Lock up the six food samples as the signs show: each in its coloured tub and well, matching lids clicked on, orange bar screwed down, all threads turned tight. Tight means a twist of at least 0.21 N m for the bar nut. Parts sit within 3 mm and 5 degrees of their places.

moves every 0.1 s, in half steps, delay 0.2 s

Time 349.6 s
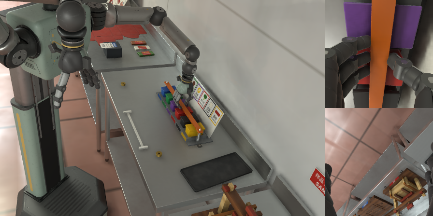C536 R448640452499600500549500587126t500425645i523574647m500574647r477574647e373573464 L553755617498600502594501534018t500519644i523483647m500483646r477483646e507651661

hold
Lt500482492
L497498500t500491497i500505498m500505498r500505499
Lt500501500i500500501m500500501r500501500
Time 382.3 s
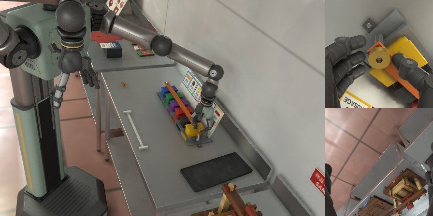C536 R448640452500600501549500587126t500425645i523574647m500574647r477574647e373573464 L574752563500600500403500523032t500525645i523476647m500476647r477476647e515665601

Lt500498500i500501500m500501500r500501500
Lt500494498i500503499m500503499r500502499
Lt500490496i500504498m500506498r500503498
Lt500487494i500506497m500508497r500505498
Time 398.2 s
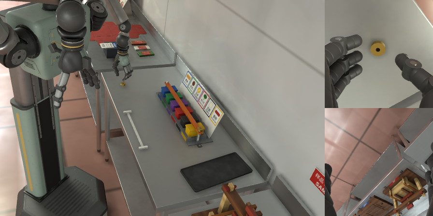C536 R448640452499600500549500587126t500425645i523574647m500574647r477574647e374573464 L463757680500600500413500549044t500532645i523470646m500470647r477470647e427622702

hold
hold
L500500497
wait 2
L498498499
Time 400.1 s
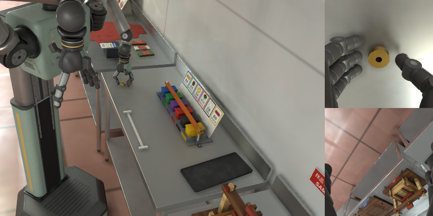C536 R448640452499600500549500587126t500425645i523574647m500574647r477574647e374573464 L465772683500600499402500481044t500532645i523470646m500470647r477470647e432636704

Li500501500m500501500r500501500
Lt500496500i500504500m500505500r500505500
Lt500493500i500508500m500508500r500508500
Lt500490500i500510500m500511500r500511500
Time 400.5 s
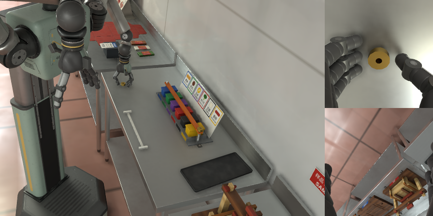C536 R448640452500600500549500587126t500425645i523574647m500574647r477574647e374573464 L465772683500600499402500481040t500530645i523472646m500472647r477472647e432636704

Lt500490500i500510500m500505500r500505500
Lt500496500i500505500m500506500r500505500
Lt500501500i500499500m500502500r500501500
Lt500497499i500500499m500505498r500503499
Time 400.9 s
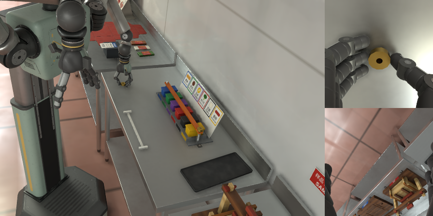C536 R448640452499600500549500587126t500425645i523574647m500574647r477574647e374573464 L465772683500600499402500481026t500523645i523481646m500479647r477479647e432636704

Lt500492498i500502499m500506498r500504499
Lt500490497i500504499m500506498r500505499
L498496499
L503472497501498498500t500491497i500504499m500509498r500504499
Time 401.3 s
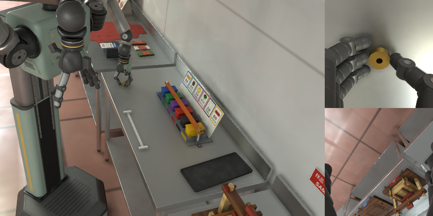C536 R448640452499600500549500587126t500425645i523574647m500574647r477574647e374573464 L465772683500600499402500481025t500521644i523483646m500479647r477484646e432636704

L511444496m500511497
L543436492500492500500
L580444486499488502500i500502500m500512497
L604456482500484500500r500501500e551516501
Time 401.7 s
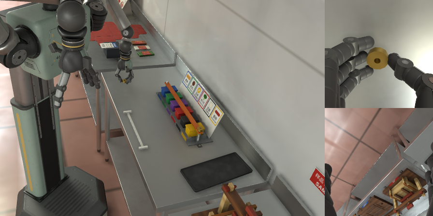C536 R448640452500600500549500587126t500425645i523574647m500574647r477574647e374573464 L470763682500600500402500478024t500520644i523485645m500478647r477487645e430631703

L612464482500482500500e562524500
L613466483500480500500e567522498
L612464482500478500500e573522494
L613464480500478500500e577524489
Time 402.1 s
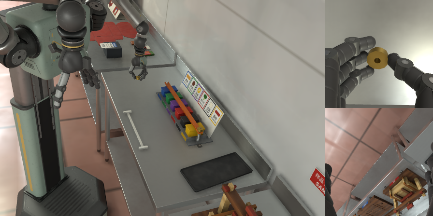C536 R448640452499600500549500587126t500425645i523574647m500574647r477574647e374572464 L497754679500600500407500464023t500520644i523487645m500479648r477487645e443635703

L612462482500480500500e579528483
L606466482501482498500
L598468483501484498500
L583472486500490500500
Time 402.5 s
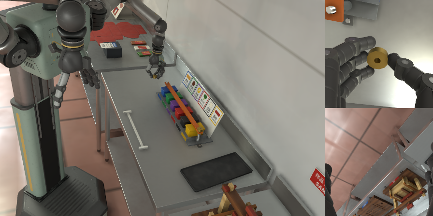C536 R448640452500600500549500587126t500425645i523574647m500574647r477574647e374573464 L521746675500600500413500450023t500520644i523487645m500479648r477487645e459640700

L561478489500494500500m500513496r500501500
L535486493
L513492497501498498500
hold
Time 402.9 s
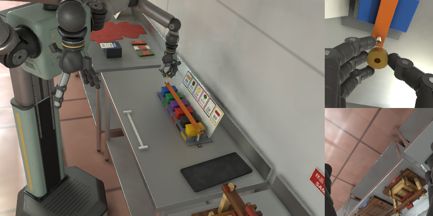C536 R448640452499600500549500587126t500425645i523574647m500574647r477574647e373573464 L534743673500600499416499446023t500520644i523487645m500479648r477488645e470643696

hold
hold
L497502497
L497506495
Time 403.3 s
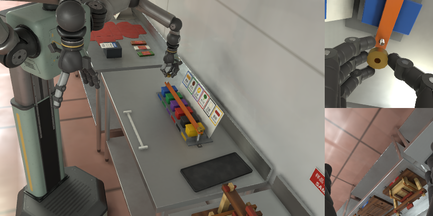C536 R448640452500600500549500587126t500425645i523574647m500574647r477574647e373573464 L534743673500600500416500446023t500520644i523487645m500479648r477488645e470643695

L497508495
L497508495
L497506495
L495506493
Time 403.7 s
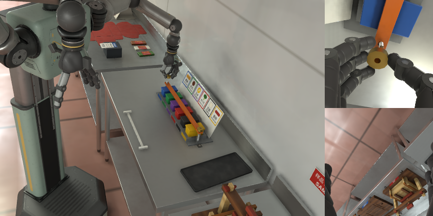C536 R448640452499600500549500587126t500425645i523574647m500574647r477574647e374573464 L533745672500600500416500446023t500520644i523487645m500479648r477488645e471643695

L495508493
L497508495
L497508495
L497508497
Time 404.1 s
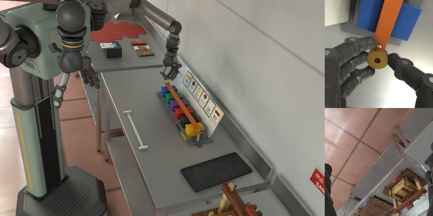C536 R448640452500600500549500587126t500425645i523574647m500574647r477574647e374573464 L533747671500600500416500446023t500520644i523487645m500479648r477488645e472643695

L494506500
L493506505
L495508503
L497508500
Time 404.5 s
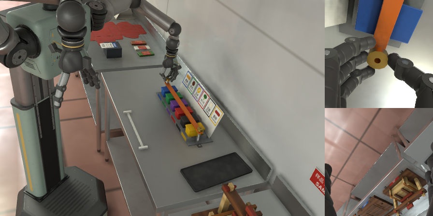C536 R448640452499600500549500587126t500425645i523574647m500574647r477574647e374573464 L533749671500600500416500446023t500520644i523487645m500479648r477488645e472643695

L497508497
L497508500
hold
L497496500
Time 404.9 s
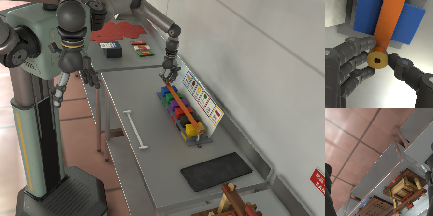C536 R448640452500600500549500587126t500425645i523574647m500574647r477574647e374573464 L533751671500600500416500446023t500520644i523487645m500479647r477488645e473644694

hold
L497498500
hold
hold
hold
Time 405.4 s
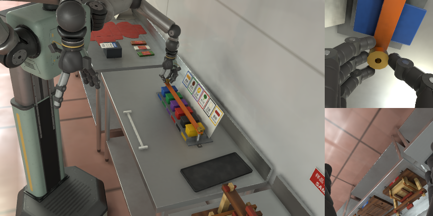C536 R448640452499600500549500587126t500425645i523574647m500574647r477574647e374573464 L533751671500600500416500446023t500520644i523487645m500479647r477488645e473644694

L497498500500550500500
L497498500500600500500t500491498i500501500m500514496r500501500
L497498500500616500500t500490497
L497498500500618497500i500502499
L497498500500616497500
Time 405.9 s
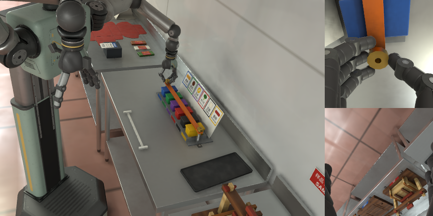C536 R448640452500600500549500587126t500425645i523574647m500574647r477574647e374573464 L533751671500600500400500502023t500520644i523487645m500480647r477489645e473643694

L498498499500618500500
L498498499502618501500
L498498499501620498500t500491498i500500501
L498498499501620498500
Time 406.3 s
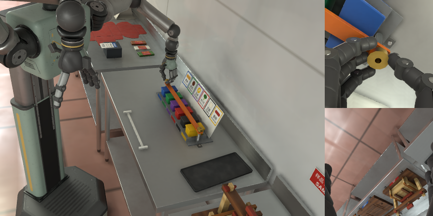C536 R448640452500600500549500587126t500425645i523574647m500574647r477574647e374573464 L533751671500600499438500578023t500520644i523489644m500480647r477489645e473643694

L498498499501618498500
L498500499500618500500t500492498i500499500m500511496r500499500e504506498
L500500497500616500500t500494498i500498500r500498500
L498498496501620498500t500495498m500509497
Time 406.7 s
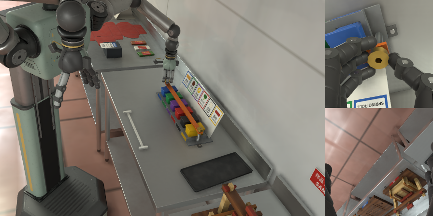C536 R448640452500600500549500587126t500425645i523574647m500574647r477574647e374573464 L533751672500600500522500598023t500521645i523488645m500480647r477489645e473642694

L497498497501620498500i500498501r500498501
L497500497500618500500t500493498m500510497
L498498496500618500500t500490497i500501500m500511497r500501500
L497498497500620500500
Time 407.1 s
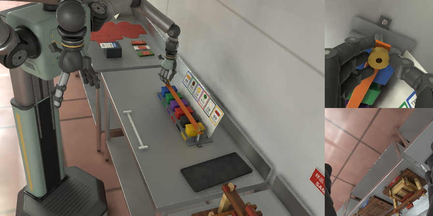C536 R448640452499600500549500587126t500425645i523574647m500574647r477574647e374573465 L533751672500600500589500545024t500521645i523486646m500480647r477487646e473642694

L497498497498620499500
Re503498500 L495500496498618499500t500491497e500506500
L495500496501618498500
L495498496501620498500t500493498m500510497
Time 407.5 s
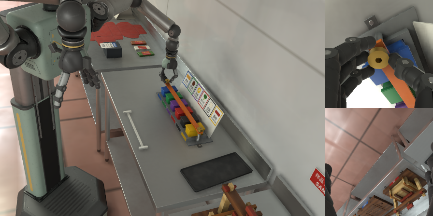C536 R448640452499600500549500587126t500425645i523574647m500574647r477574647e374573465 L533751672500600499591499458023t500521645i523487645m500480647r477488645e473642694

L494500498500618500500t500495499i500499500m500508498r500499500
L494500498500618500500t500498499i500499500m500503499r500499500
L494498498501600498500t500501500m500499500
L496498499500520500500
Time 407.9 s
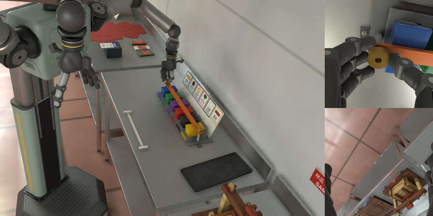C536 R448640452500600500549500587126t500425645i523574647m500574647r477574647e374573464 L533751671500600500524500403024t500521645i523487645m500479647r477488645e474642694

L494500500500434500500t500501500i500499500r500499500
L497498500500394500500t500501500i500498500m500499500r500498500
L497498500500386500500t500504500i500496500m500497500r500496500
L497498500499386502500t500507500i500491501m500494500r500491501
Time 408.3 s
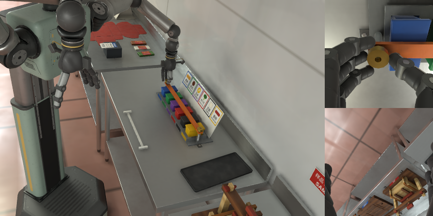C536 R448640452500600500549500587126t500425645i523574647m500574647r477574647e374573464 L533751671500600500548500412027t500522645i523486645m500477648r477487645e474641694

L497498500499386502500t500508500i500491501m500496499r500490501
Re503498500 L498496499500384500500t500504500i500493501m500499499r500492501e499508502
L498496499500386500500t500500499i500496500
L498498499500388500500r500497500
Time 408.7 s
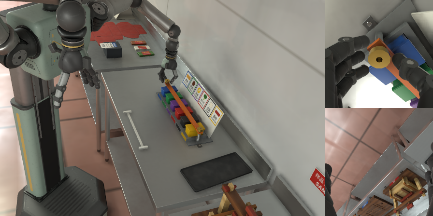C536 R448640452499600500549500587126t500425645i523574647m500574647r477574647e374573464 L533751671500600500598500480038t500529645i523477646m500473647r477477646e473642694

L494500500500388500500t500498500i500498500m500501500
L498498499500386500500r500499500
L498496499500386500500
L498498499499384502500
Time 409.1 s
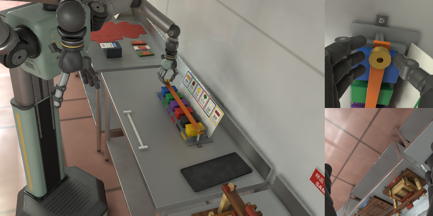C536 R448640452500600500549500587126t500425645i523574647m500574647r477574647e374573464 L533751671501600500580500560036t500527645i523475646m500474647r477475646e473642694

L497498500499386502500
L497498500500386500500
L497496500500386500500
Re501500498 L497496500500388500500e499508502
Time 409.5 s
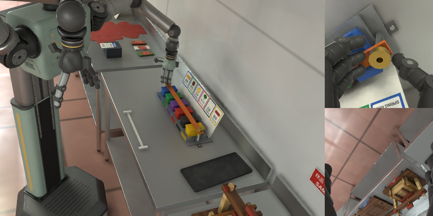C536 R448640452499600500549500587126t500425645i523574647m500574647r477574647e374573464 L533751671500600500506500600035t500527645i523475646m500474647r477475646e473642694

L497498500500386500500
L498498499500386500500
L496498499499386502500
L497496497497386500500
